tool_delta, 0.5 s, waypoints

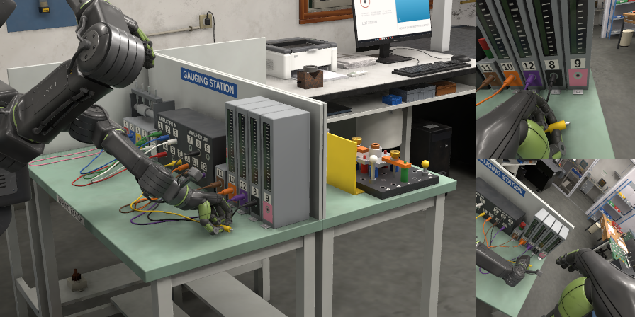R -255 270 1467, 0 100 0, 85 0 53, 96, tips 15 -12 123, 21 106 124, 4 106 125, -13 107 122, -28 104 102. L -50 713 1598, 46 87 -19, -53 9 -84, 1, tips 18 -35 106, 18 -58 107, 6 -44 72, -10 -40 65, -22 -39 59. Base. Camera 710, -1 31 95, 100 3 0

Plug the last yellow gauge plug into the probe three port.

R500500500 L483497446506499487499t500495498i501506498m500500494r500500494l501500496 B500500500
